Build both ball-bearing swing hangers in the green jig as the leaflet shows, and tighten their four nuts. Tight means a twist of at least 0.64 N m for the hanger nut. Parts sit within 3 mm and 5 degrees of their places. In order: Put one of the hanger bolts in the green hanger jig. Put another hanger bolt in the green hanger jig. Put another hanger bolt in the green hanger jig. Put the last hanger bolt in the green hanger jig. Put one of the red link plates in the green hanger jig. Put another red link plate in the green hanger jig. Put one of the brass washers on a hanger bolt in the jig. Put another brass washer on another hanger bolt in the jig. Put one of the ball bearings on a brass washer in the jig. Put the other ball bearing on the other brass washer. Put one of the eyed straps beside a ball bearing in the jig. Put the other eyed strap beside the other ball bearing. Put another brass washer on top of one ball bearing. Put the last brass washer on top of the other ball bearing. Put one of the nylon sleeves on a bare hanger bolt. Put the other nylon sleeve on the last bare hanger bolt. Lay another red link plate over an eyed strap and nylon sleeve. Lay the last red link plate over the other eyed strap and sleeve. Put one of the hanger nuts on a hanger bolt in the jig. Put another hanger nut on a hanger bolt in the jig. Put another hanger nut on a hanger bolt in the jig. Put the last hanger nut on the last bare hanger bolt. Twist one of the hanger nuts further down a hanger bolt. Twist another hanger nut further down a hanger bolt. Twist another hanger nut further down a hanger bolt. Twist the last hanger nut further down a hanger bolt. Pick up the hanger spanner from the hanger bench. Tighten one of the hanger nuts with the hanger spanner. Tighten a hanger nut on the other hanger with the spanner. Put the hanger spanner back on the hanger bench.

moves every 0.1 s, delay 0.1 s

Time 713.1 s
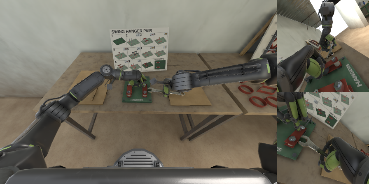C550 R539607337500600501511499599004t519533606i518559608m506545563r490543556l478542551e606529293 L510602347561579499421561500000t521456580i517452625m506456574r490460566l477461560e411589296 E500550

hold
hold
R498500501500496499500 L499505500
R496502502500492499500 L499511500
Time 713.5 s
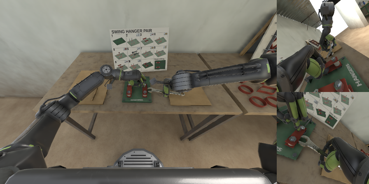C550 R539607338500600501507499600004t519533606i518559608m506545563r490543556l478542551e606529293 L509603348561579499421561500000t521456580i517452625m506456574r490460566l477461560e411590296 E500550

R496502502500493499500t500508496i502489493 L500513499
R497502501500495499500 L500512499i500501500
R497503500 L499511499e500501499
R498504500
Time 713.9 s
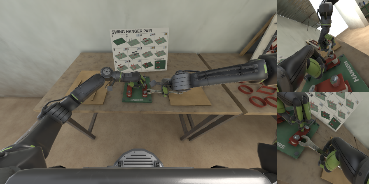C550 R538609339501600501501499600005t519532607i518559608m506545563r490543556l478542551e606530294 L509605348562578500422562500000t521456580i517449626m506456574r490460566l477461560e412591296 E500550

R499503500 Li500504499
hold
Li500505498
Li501506498
Li501506498
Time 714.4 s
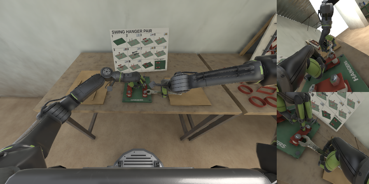C550 R537610339501600501501499600005t519532607i518559608m506545563r490543556l478542551e605530295 L509605348562578499422562500000t521456580i517448626m506456574r490460566l477461560e412591296 E500550

R500498500499501499500 Li501505498
R500497500499501497500 Li501506498
R498497499500501497500 Li501509497
R498497499
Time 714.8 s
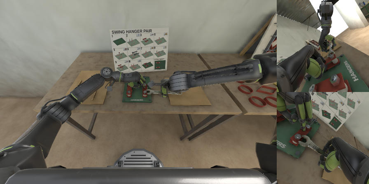C550 R537609339504600500502500600005t519532607i518559608m506545563r490543556l478542551e603529296 L509605348562578499422562500000t521456580i517449626m506456574r490460566l477461560e412591296 E500550

R498498501
R499499503 Li501509497
R499499505500496500500 L501510499i501509497
R499499507500492500500
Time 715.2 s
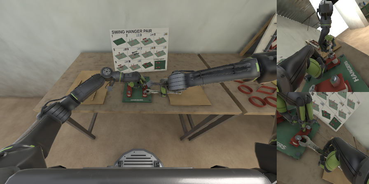C550 R536609340505600500500500600005t519532607i518559608m506545563r490543556l478542551e603529296 L509605348562578499422562500000t521456580i517450625m506456574r490460566l477461560e412591296 E500550

R499499508500491500500 Li502509497
R498499508500491500500
R498499508500491500500 Li502510496
R498499507500491500500e503497497
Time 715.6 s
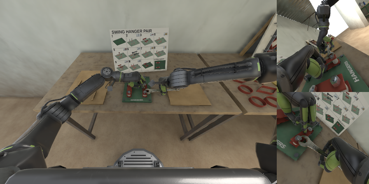C550 R535609344505600501484500599005t518532607i518559608m506545563r490543556l478542551e604530295 L510605348562578500422562500000t521456580i518452625m506456574r490460566l477461560e412591296 E500550

R498499504500493501500 Li501509497
R496498501500496501500 Li500507497
R496499501500496500500
R496499502501496500500 Li501509497
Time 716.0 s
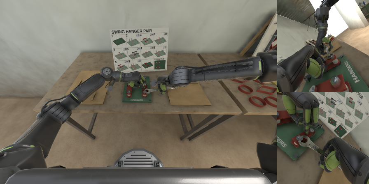C550 R534609345504600501477500597005t518532607i518559608m506545563r490543556l478542551e604529295 L510605348562578499422562500000t521456580i517451625m506456574r490460566l477461560e412591296 E500550

R498499499501500500500
R499499496500504500500 Li501509497
R499499496500502500500 Li502510496
R499499498
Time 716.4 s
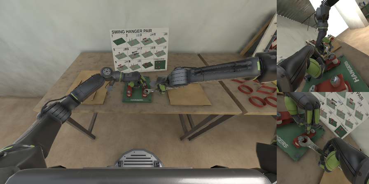C550 R534609344504600502479499598005t518532607i518559608m506545563r490543556l478542551e604529295 L510605348562578499422562500000t521456580i517452625m506456574r490460566l477461560e412591296 E500550

R499499500500499500500
Li501509496
hold
hold
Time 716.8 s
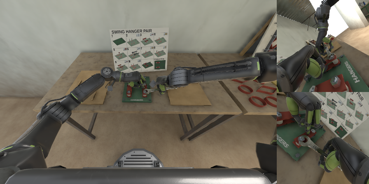C550 R533609344504600502478499598005t519532607i518559608m506545563r490543556l478542551e604529295 L510605348562578500422562500000t521456580i517453624m506456574r490460566l477461560e412591296 E500550

R496498498
R493498496500501499500
R495499492500506499500
R499499490500512500500
R501499489500514500500e492497505
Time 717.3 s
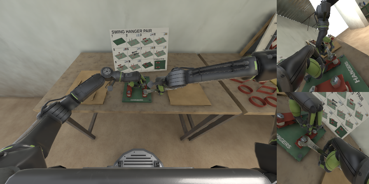C550 R532608341505600501487499599005t518532607i518559608m506545563r490543556l478542551e602529297 L510605348562578499422562500000t521456580i517454624m506456574r490460566l477461560e412591296 E500550

R501499489500514500500e491496505
R501499493500509500500
R500499497t499508496
hold
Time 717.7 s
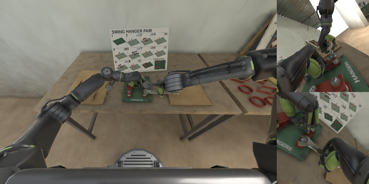C550 R532608338504600501501499600005t519532607i518559608m506545563r490543556l478542551e599528298 L510604348562578499422562500000t521456580i517454624m506456574r490460566l477461560e412591296 E500550

hold
R500499495500506500500 Li501507497
R499499491500512500500
R499499489499514500500 Li501506497
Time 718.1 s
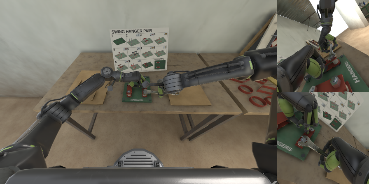C550 R532608336505600500512499599005t518532607i518559608m506545563r490543556l478542551e597528300 L510604348562578499422562500000t521456580i517451625m506456574r490460566l477461560e412591296 E500550

R499499489499513500500
R499500493500508499500
Li502510496
R500499499
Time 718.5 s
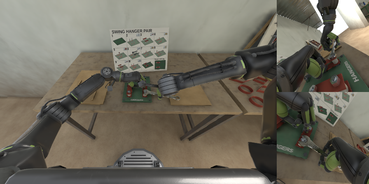C550 R532609334506600499522500598005t518532607i518559608m506545563r490543556l478542551e594528302 L510604348562578499422562500000t521456580i517450625m506456574r490460566l477461560e412591296 E500550

hold
R500498499500501500500
R499498496500505500500 Li501511496
R498499492500510500500e490499506 Li501512495
R497500490500512500500e487498507 Li502513495
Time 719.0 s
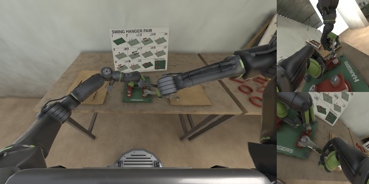C550 R532608332505600499527500596005t518532607i518559608m506545563r490543556l478542551e592528303 L510605348562578499422562500000t521456580i517451625m506456574r490460566l477461560e412591296 E500550

R497499491500511500500e487498506 Li502511496
R498499494500507500500e492500504
Re497499501
hold
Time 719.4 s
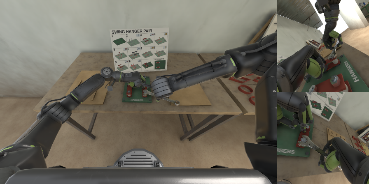C550 R531609330505600498540500592005t518532607i518559608m506545563r490543556l478542551e588528305 L510605348562578499422562500000t521456580i517452625m506456574r490460566l477461560e412591296 E500550

Li502510496
hold
hold
R498499495500506500500
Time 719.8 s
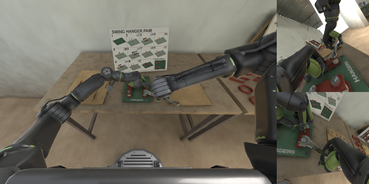C550 R531608329505600498541500591005t518532607i518559608m506545563r490543556l478542551e588528305 L510604348562578500422562500000t521456580i518452625m506456574r490460566l477461560e412591296 E500550

R496499491500512500500
R495499490500514500500
R495499491500514500500 Li501511495
R497499494
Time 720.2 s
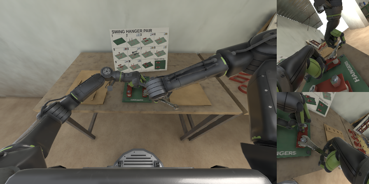C550 R529608326505600497557500582005t518532607i518559608m506545563r490543556l478542551e582529308 L510604348562578499422562500000t521456580i517451625m506456574r490460566l477461560e412591296 E500550

R499499497500502500500
Li502512495
R500499499500500500500
R499499498500501500500 Li502513495
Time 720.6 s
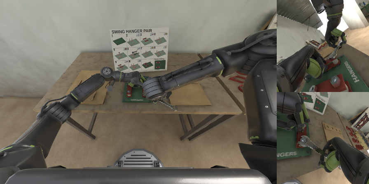C550 R528608325505600497560500580005t518532607i518559608m506545563r490543556l478542551e581529308 L510604348562578499422562500000t521456580i517451625m506456574r490460566l477461560e412591296 E500550

R497499495500506500500
R495499492500512500500 Li502512495
R493499491500514500500
R493499491500513500500 Li502510496
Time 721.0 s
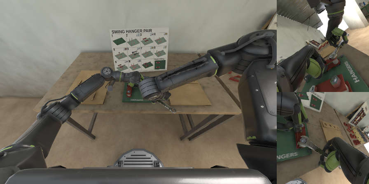C550 R526608323504600496571499571005t518532607i518559608m506545563r490543556l478542551e576530310 L510604348562578499422562500000t521456580i517453624m506456574r490460566l477461560e412591296 E500550

R495499494500509500500
hold
Li501509496
hold
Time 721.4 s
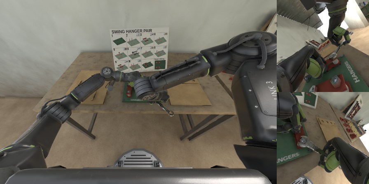C550 R525608322504600496576499565005t518532607i518559608m506545563r490543556l478542551e574531311 L510604348562578499422562500000t521456580i518453624m506456574r490460566l477461560e412591296 E500550

Rt500511494i503487492e498495499
R498499497500503500500t501518489i504481487m500500501r500500501 Li502510496
R497498496500505500500t502522486i505478484e492493500
R500498498500501500500t502523486i503477484e496490498
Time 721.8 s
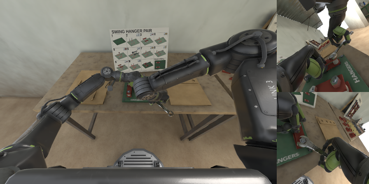C550 R525608321504600496579499561004t518533606i519559607m506545563r490542556l478542551e571529310 L510604348562578500422562500000t521456580i518453624m506456574r490460566l477461560e412591296 E500550

R504498500500495500500t502522487r500501500e503489496 Li500508497
R505498500500493500500i505477485m500500499e507494497 Li500508497
R505498500500494500500e507495497
R503499499500499500500
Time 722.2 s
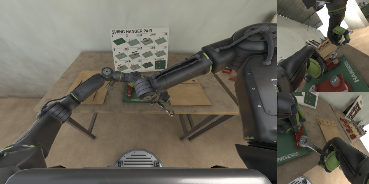C550 R526608321505600496574499567004t518533606i518559607m506545563r490543556l478542551e573526309 L510605348562578500422562500000t521456580i517452625m506456574r490460566l477461560e412591296 E500550

R500499497500504500500
R497498495500506500500
R498498495500506500500
R502499498500500500500
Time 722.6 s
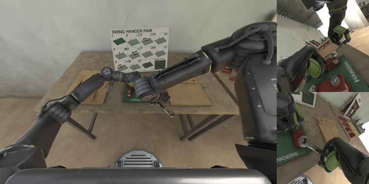C550 R526607320504600496579499561004t518533606i518559607m506545562r490543556l478542551e572526310 L510604348562578499422562500000t521456580i517452625m506456574r490460566l477461560e412591296 E500550

R505499500500495500500
R506499500500493500500 Li501509496
R506499500500494500500
R502499499500499501500
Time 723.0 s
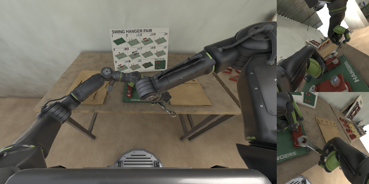C550 R528607321505600496574499567004t518533606i518559607m506545562r490543556l478542551e574526309 L510604348562578500422562500000t521456580i517451625m506456574r490460566l477461560e412591296 E500550

R499499496500505501500 Li502510495
R497499495500507500500
R498499496500505500500 Li502512495
R501499498500500500500 Li502511496
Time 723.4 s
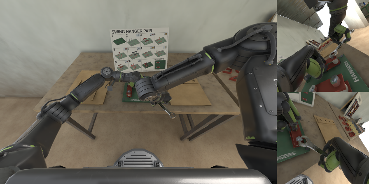C550 R527607319504600496579500562004t518533606i518559607m506545562r490543556l478542551e573526310 L510605348562578499422562500000t521456580i517450625m506456574r490460566l477461560e412591296 E500550

R504499500500497500500
R506499500500495500500 Li502512495
R505499500500495500500
R502499499500500500500
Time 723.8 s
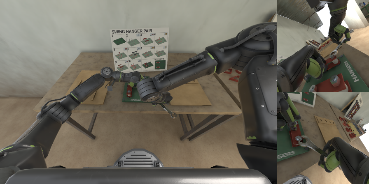C550 R529607320504600496575500566004t518533606i518559607m506545562r490543556l478542551e575526309 L510604348562578499422562500000t521456580i517451625m506456574r490460566l477461560e412591296 E500550

R499499497500504500500 Li502512495
R498499496500505500500
R499499496500504500500
R503499499500499500500
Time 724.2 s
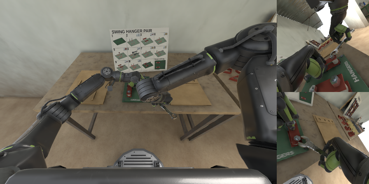C550 R528607318504600496579500561004t517533606i518559607m506545562r490543556l478542551e574527309 L510604348562578499422562500000t521456580i517451625m506456574r490460566l477461560e412591296 E500550

R506499501500494500500
R505499501
Li502513495
hold
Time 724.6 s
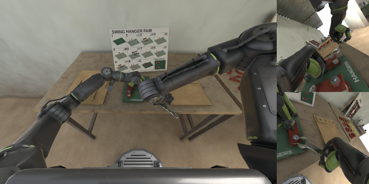C550 R530607318504600496576500565004t517533606i518559608m506545562r490543556l478542551e576526309 L510604348562578499422562500000t521456580i517452625m506456574r490460566l477461560e412591296 E500550

hold
hold
Li502511496
R501499501
Li502510496
